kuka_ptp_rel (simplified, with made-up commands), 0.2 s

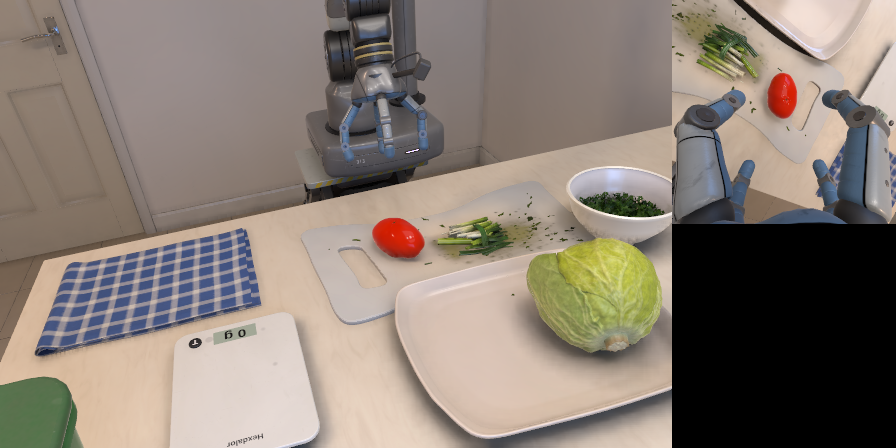R joints 7 0 123 0 35 94, 385 -42 172, 37 -4 -93, -18 -98 -3, 102, tips 0 -58 123, 57 0 123, 0 57 123, -58 0 123. Torso joints 220. Camera 1113 -252 521, -83 13 -53, 23 97 -11

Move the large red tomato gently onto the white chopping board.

END
